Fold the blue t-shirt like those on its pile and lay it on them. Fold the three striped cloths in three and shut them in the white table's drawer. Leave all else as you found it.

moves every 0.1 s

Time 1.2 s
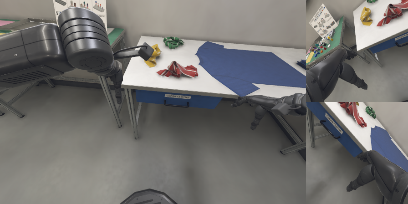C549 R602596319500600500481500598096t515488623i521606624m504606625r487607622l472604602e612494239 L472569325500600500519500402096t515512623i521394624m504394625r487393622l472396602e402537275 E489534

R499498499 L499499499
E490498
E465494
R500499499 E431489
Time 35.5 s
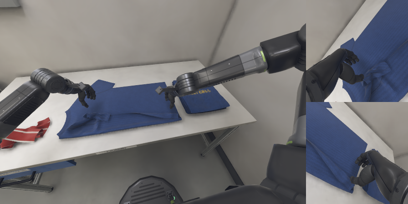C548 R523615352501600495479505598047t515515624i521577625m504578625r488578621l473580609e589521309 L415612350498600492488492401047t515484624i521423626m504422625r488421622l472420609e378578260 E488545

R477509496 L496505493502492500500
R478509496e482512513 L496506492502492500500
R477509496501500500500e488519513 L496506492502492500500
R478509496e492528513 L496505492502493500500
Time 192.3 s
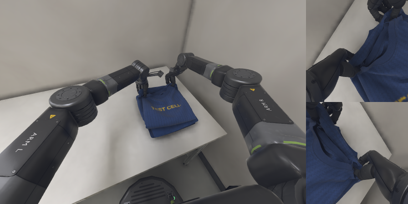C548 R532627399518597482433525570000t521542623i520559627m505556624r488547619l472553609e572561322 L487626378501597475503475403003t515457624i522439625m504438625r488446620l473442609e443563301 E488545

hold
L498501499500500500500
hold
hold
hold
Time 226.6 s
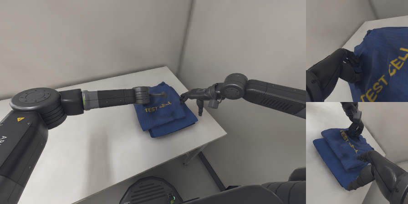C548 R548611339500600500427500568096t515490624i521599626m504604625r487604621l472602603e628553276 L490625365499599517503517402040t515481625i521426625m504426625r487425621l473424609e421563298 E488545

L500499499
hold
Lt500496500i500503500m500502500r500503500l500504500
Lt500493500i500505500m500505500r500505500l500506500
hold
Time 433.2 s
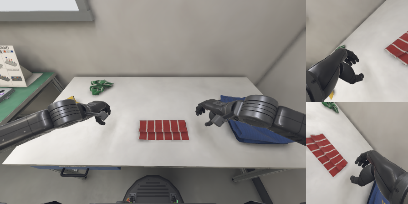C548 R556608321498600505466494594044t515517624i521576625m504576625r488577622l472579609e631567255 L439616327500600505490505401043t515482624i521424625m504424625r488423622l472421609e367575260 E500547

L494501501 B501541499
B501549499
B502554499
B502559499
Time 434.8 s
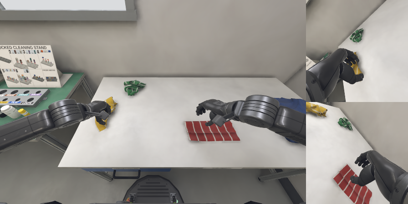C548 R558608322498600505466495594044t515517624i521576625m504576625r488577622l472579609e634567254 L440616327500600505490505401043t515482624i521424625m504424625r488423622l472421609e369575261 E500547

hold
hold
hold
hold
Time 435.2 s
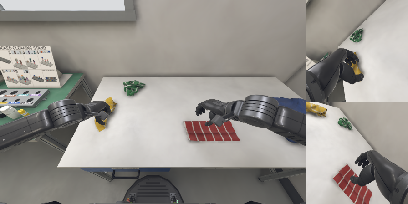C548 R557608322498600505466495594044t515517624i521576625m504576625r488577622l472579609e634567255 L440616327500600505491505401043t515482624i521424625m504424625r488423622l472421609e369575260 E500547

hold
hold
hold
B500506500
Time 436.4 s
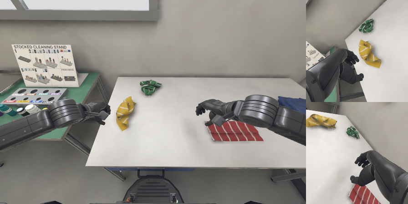C548 R558608322499600505466495594044t515517624i521576625m504576625r488577622l472579609e635567255 L440616327501600505491506401043t515482624i521424625m504424625r488423622l472421609e371575260 E500547

B500513501
hold
hold
hold
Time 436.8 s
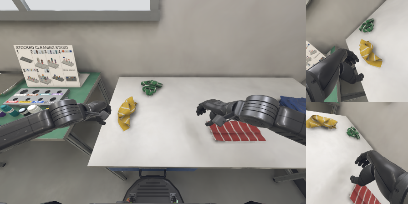C548 R557608322498600505466495594044t515517624i521576625m504576625r488577622l472579609e633566254 L440616327500600505490505401043t515482624i521424625m504424625r488423622l472421609e368575261 E500547

hold
hold
hold
hold
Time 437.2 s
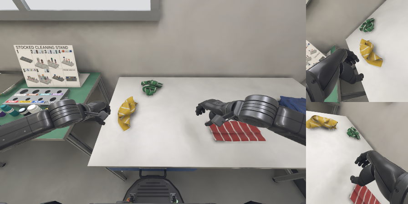C548 R557608322498600505466495594044t515517624i521576625m504576625r488577622l472579609e634567255 L440616327501600505491505401043t515482624i521424625m504424625r488423622l472421609e369575260 E500547

hold
R491501505500498500500t500501500i500499500m500499500r500499500l500499500 L500500499500501500500
R480502511500495500500t500504500i500498500 L499501498
R467503518500492500500t500501500i500499500 L498502497500502500500
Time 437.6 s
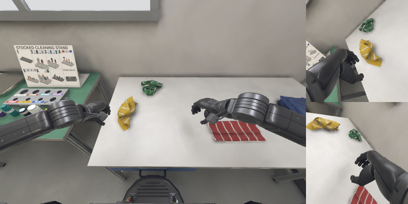C548 R551609325498600505461495592041t515519624i521575625m504575625r488576622l472578609e631571260 L439616327501600505489505401043t515482624i521424625m504424625r488423622l472421609e368574259 E500547

R459504522500491500500 L498503496499503500500
R454505524500490500500 L498503496499504500500
R454505524500489500500 L498503496500504500500
R454504524500489500500 L498503495500503500500
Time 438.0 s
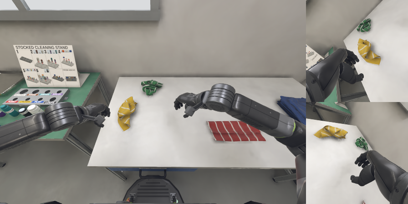C548 R532611334497600504447495585042t515518624i521575625m504575625r488576622l472578609e618582278 L439618325501600505484505401043t515482624i521424625m504424625r488423622l472421609e367572256 E500547

R454505524501490500500 L498503494499503500500
R455505524501490500500e464508533 L498503495499504500500
R455504523501489501500e464504530 L498502495500503500500
R455504523500489501500 L499502495500503500500
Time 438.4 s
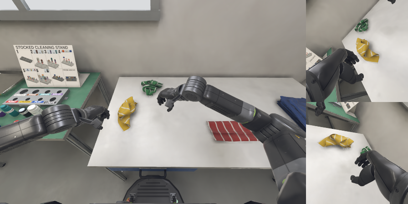C548 R515613344497600504436495577042t515518624i521575625m504575625r488576622l472578609e602586293 L438619323501600504480504402043t515482624i521424625m504424625r488423622l472421609e366571253 E500547

R455505523500490501500 L499502495500504500500
R456505524501490500500 L498503495500504500500
R456506524501490500500 L498503494500503500500
R457509523501490501500 L499503494499503500500
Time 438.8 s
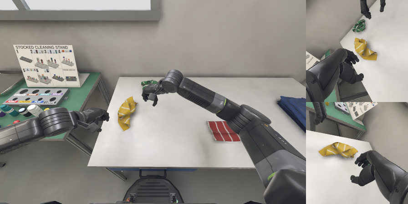C548 R493616355497600503424496565042t515518624i521575625m504575625r488576622l472578609e584586304 L437621320501600504474504403043t515482624i521424625m504424625r488423622l472421609e365568250 E500547

R458513522501490501500 L499503495499503500500
R458516522501490501500 L499504494500504500500
R459517522501491501500 L499504494500504500500
R458518521501491501500 L498504494499504500500
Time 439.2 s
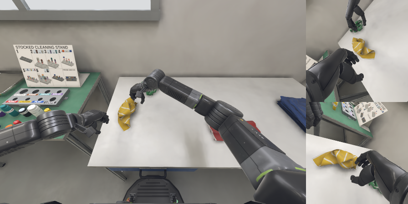C548 R474624364496600502415496553042t515518624i521575625m504575625r488576622l472578609e565586309 L436623318501600503469503405043t515482624i521424625m504424625r488423622l472421609e364566248 E500547

R459517521501491501500 L498504494499503500500
R462516520500492501500e448485504 L499504494500503500500
R468514517500493501500e450479502 L499503495500503501500
R474511516501494501500e449479498 L499502496500503501500
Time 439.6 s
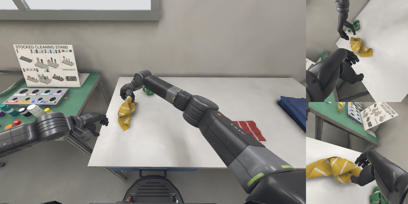C548 R458631372496600501409496542042t515518624i521575625m504575625r488576622l472578609e542580310 L435625316500600502465502406043t515482624i521424625m504424625r488423622l472421609e364565246 E500547

R481508512502496501500e455484495 L500501497500502500500
R486510505500496500500e456483491 L501501497
R490506504500497500500e452480486 L501500497500501500500
R495498506502500501500e465485488
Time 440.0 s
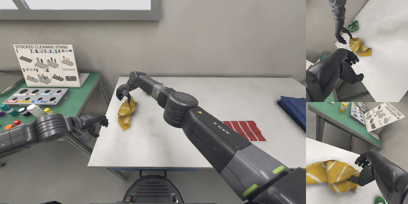C548 R452634375495600501407495537042t515518624i521575625m504575625r488576622l472578609e522572306 L435626315501600502463502407043t515482624i521424625m504424625r488423622l472421609e364564245 E500547

Re486493494
hold
hold
L501499499
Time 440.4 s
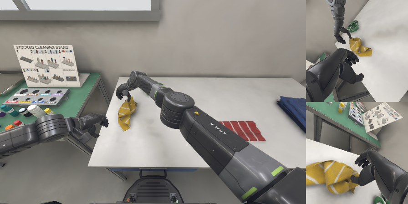C548 R452634376495600502408494538042t515518624i521575625m504575625r488576622l472578609e519571305 L435626315501600502463502407043t515482624i521424625m504424625r488423622l472421609e364564245 E500547

hold
hold
L501498498
hold
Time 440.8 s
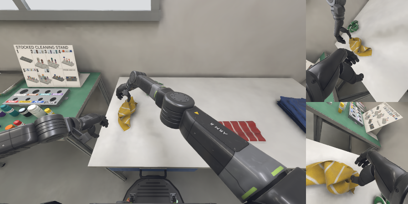C548 R452634376495600502408494538042t515518624i521575625m504575625r488576622l472578609e519571305 L435626315501600502463502407043t515482624i521424625m504424625r488423622l472421609e364564245 E500547

hold
L501499499
hold
R502501498e500503501 L501501499
R501508498e504513502 L501508499e500510499
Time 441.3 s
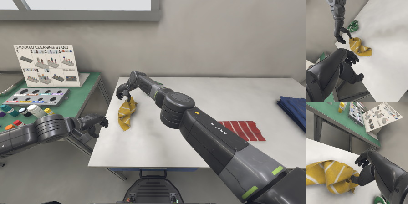C548 R452634376495600502408495538042t515518624i521575625m504575625r488576622l472578609e519571305 L435626315501600502463502407043t515482624i521424625m504424625r488423622l472421609e364564245 E500547

R501517498499499500500e504524502 L501516499499500500500e500520498
R501523499e506534504 L501522499e500526499
R501521500500500500500e508540503 L501522500e499525499
R502517500e509542502 L501519499e499522499
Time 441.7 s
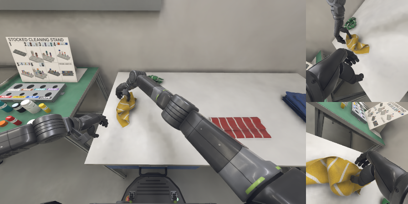C549 R452634373495600501407495537042t515518624i521575625m504575625r488576622l472578609e522575304 L435626312501600501463501407043t515482624i521424625m504424625r488423622l472421609e364564242 E500547

R502509500e505531500 L501510499e499514498
R502502500501500500500e500515498 Le499505498
R501497499 L501498499501500500500
hold
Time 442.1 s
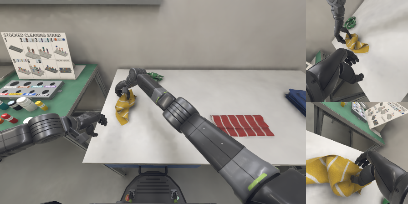C550 R452632372495600502407494537042t515518624i521575625m504575625r488576622l472578609e524580303 L435624311501600502463502407043t515482624i521424625m504424625r488423622l472421609e364564240 E500547

hold
hold
hold
Rt500503500i500496500m500496500r500496500l500496500
Rt500504500i500495500m500495500r500495500l500495500
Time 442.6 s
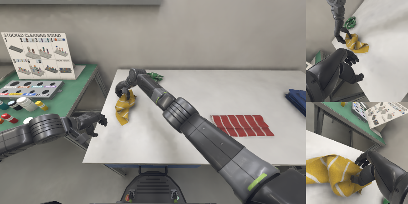C550 R452632372495600502407495537040t515519624i521574625m504574625r488575622l472577609e524580302 L435625311501600502463502407043t515482624i521424625m504424625r488423622l472421609e364564240 E500547

Ri500495500m500495500r500495500l500495500
Rt500504500i500495500m500495500r500495500l501495500
Ri500495500m500495500r500495500l501495500
Rt500503500i500495500m500495500r500495500l500495500
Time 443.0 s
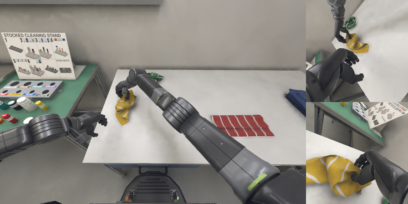C550 R452632372495600502407495537030t515523624i521568625m504568625r488569622l472571609e524580303 L435625311501600502463502407043t515482624i521424625m504424625r488423622l472421609e364564240 E500547

Rt500504500i500495500m500495500r500495500l500495500
Ri500495500m500495500r500495500l500495500
Rt500504500i500495500m500495500r500495500l500495500
Rt500504500i500495500m500495500r500495500l500495500
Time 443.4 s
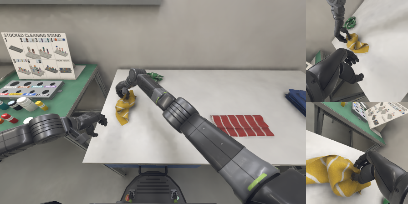C550 R452632372495600502407495537019t515527624i521561626m504561625r488562622l472564609e524580302 L435625311501600502463502407043t515482624i521424625m504424625r488423622l472421609e364564240 E500547

Rt500504500i500494500m500495500r500495500l500495500
Rt500504500i500494500m500495500r500495500l500495500
Rt500505500i500494500m500495500r500495500l500495500
Rt500505500i500494499m500495500r500494500l500495500
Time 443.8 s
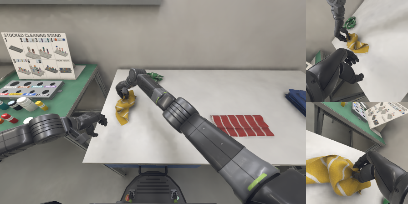C550 R452632372495600502407495537007t515532624i521554626m504555626r488555622l472557609e524580302 L435625311501600502463502407043t515482624i521424625m504424625r488423622l472421609e364564240 E500547

Rt500505500i500493499m500495500r500494500l500495500
Rt500505500m500494500r500494500l500495500
Rt500507500m500495500l500495500
Rt500504499i499497499m500499499
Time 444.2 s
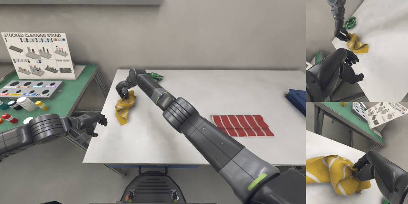C550 R452632372495600502407495537001t515534626i522552626m504549626r487548622l472551609e524580303 L435625311501600502463502407043t515482624i521424625m504424625r488423622l472421609e364564240 E500547

Rt501510497i499493497m500497498
Rt502514496i499490497m500496498
Rr500499500
Ri498491497
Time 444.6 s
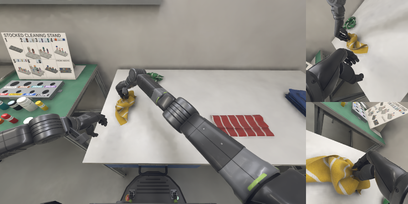C550 R452632372495600502407495537000t515537625i522551626m504549626r488548622l472549609e524580302 L435625311501600502463502407043t515482624i521424625m504424625r488423622l472421609e364564240 E500547

hold
hold
hold
hold
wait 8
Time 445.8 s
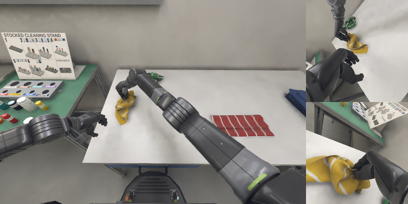C550 R452632372495600502407495537000t514537625i521551626m504549626r488547622l472549609e524580302 L435625311501600502463502407043t515482624i521424625m504424625r488423622l472421609e364564240 E500547

R503492498500501500500
R505485496e515506504
R507477493500502500500e523505507
R509472491500503500500e527501509
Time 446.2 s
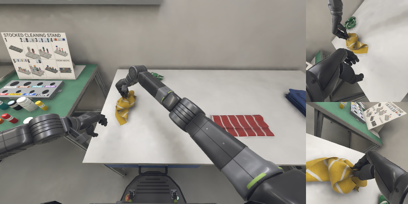C550 R454626370495600502408495539000t514537625i521550626m503549626r488547622l472549609e530583304 L435625311501600502463502407043t515482624i521424625m504424625r488423622l472421609e364564240 E500547

R512472489500504500500e532499509
R517477487500506500500e537497510
R521481485500507500500e541495510
R524483484499508500500e539496507
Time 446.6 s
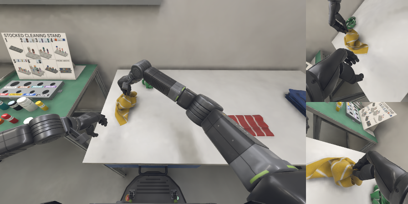C550 R461617365496600503412495547000t514537625i521550626m503549626r488547622l472549609e546582308 L435625311501600502463502407043t515482624i521424625m504424625r488423622l472421609e364564240 E500547

R525484484499508500500e534500503
R525483484500508500500
R524484484500508500500
R525484484499509500500
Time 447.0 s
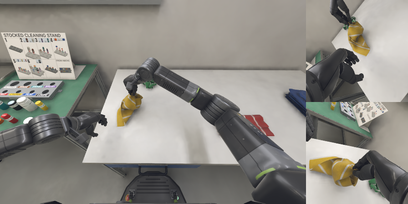C550 R470611359496600504418495557000t514537625i521550626m503549626r488547622l472549609e560582309 L435625311501600502463502407043t515482624i521424625m504424625r488423622l472421609e363564240 E500547

R526488485499509500500
R527493485500509500500
R529497485500509500500e523510491
R529498485499510500500
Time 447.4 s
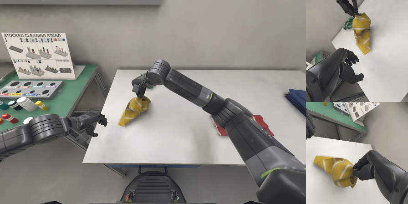C550 R481608353496600504426494567000t514537625i521550626m503549626r488547622l472549609e571585306 L435625311501600502463502407043t515482624i521424625m504424625r488423622l472421609e363564240 E500547

R529499485499510500500m501496498
R528500486500509500500
R523499488500508500500
R517499491500506499500
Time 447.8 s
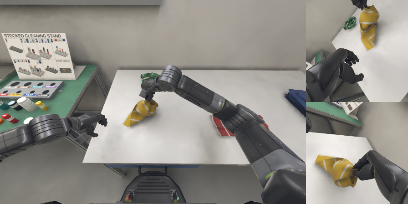C550 R493608347496600505437494578000t514537625i521550626m504549626r488547622l472549609e580589302 L435625311501600502463502407043t515482624i521424625m504424625r488423622l472421609e363564240 E500547

R509499495
hold
R501499500499500500500
hold
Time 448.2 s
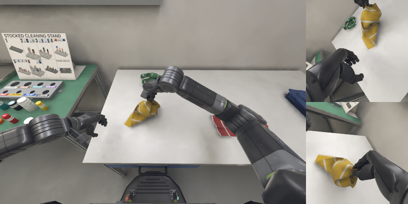C550 R495608346497600504439495579000t514537625i521550626m504549626r488547622l472549609e582589302 L435625311501600502463502407043t515482624i521424625m504424625r488423622l472421609e363564240 E500547

hold
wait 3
Rm500502500r500502500l500502500
hold
Rm500502500r500502500
